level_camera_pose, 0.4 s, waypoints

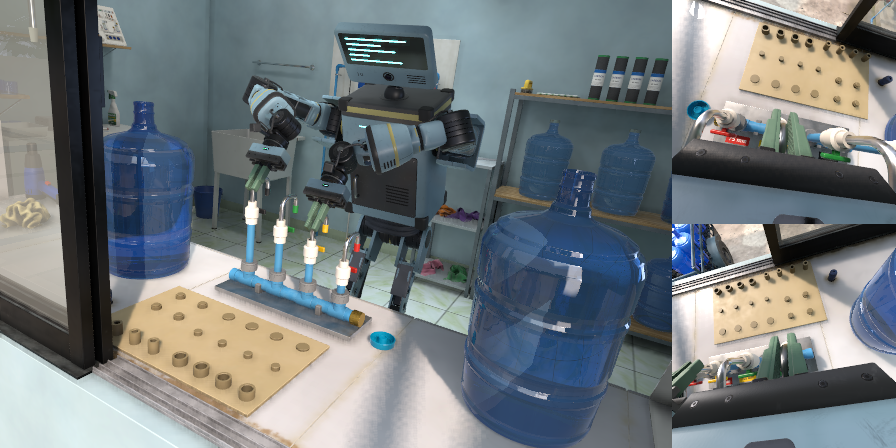R -198 297 1261, -32 76 -56, -87 1 50, 11. L -26 361 1158, -31 77 -55, -87 -1 48, 11. Base. Camera 608, 3 29 96, 100 -10 0
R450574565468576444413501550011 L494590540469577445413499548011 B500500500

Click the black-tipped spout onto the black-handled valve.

R450576565468577445413500550000 L493592539470578445412500548000
